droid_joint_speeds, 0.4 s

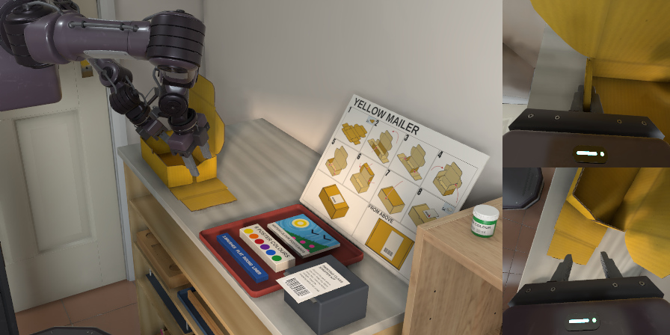R joints 98 54 -124 125 -47 -26 29, 429 -165 101, 35 14 -93, 78 51 37, 54. L joints 64 49 -109 113 -18 -58 117, 474 140 28, 64 -1 -77, -3 -100 -1, 9. Torso joints 814. Base. Camera -124 -1415 748, 44 79 -44, 87 -49 0

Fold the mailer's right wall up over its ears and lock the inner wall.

[-0.35, 0.55, 0.04, 0.01, 0.57, -0.14, -1.65, 0.51, 0.00, -0.01, 0.00, -0.01, 0.01, 0.00, 0.00, 0.94, 0.003, 0.000, 0.000, 0.000]
